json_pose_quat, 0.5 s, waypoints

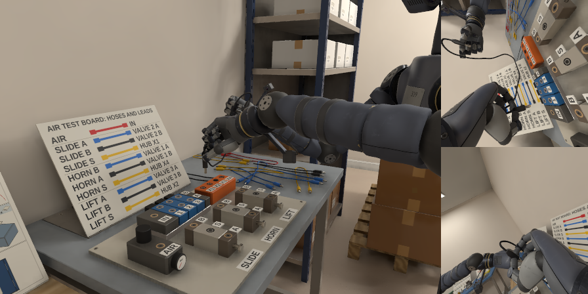R 552 46 1120, -32 94 -5, 85 31 43, 0, tips 18 36 105, 19 56 107, 7 45 62, -10 43 56, -22 42 51. L 631 236 1033, 81 20 -55, -20 98 6, 0, tips 18 -35 107, 19 -55 109, 6 -45 62, -11 -42 56, -22 -42 51. Base. Camera 448 938 1251, 18 -95 -25, -98 -19 0
{"right": {"position": [0.552, 0.046, 1.120], "rotation": [0.459, -0.279, -0.667, -0.516], "gripper": 0.000, "thumb": [0.018, 0.036, 0.105], "index": [0.019, 0.056, 0.107], "middle": [0.007, 0.045, 0.062], "ring": [-0.010, 0.043, 0.056], "little": [-0.022, 0.042, 0.051]}, "left": {"position": [0.631, 0.236, 1.033], "rotation": [0.468, -0.077, 0.877, 0.074], "gripper": 0.000, "thumb": [0.018, -0.035, 0.107], "index": [0.019, -0.055, 0.109], "middle": [0.006, -0.045, 0.062], "ring": [-0.011, -0.042, 0.056], "little": [-0.022, -0.042, 0.051]}, "base": [0.000, 0.000, 0.000]}

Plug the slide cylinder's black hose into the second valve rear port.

{"right": {"position": [0.562, 0.076, 1.137], "rotation": [0.482, -0.261, -0.633, -0.547], "thumb": [0.020, 0.054, 0.094], "index": [0.024, 0.037, 0.093], "middle": [0.007, 0.045, 0.063], "little": [-0.021, 0.041, 0.051]}, "left": {"position": [0.645, 0.293, 0.974], "rotation": [0.448, -0.193, 0.868, 0.094], "thumb": [0.021, -0.057, 0.093], "index": [0.023, -0.035, 0.093], "ring": [-0.011, -0.043, 0.056]}}
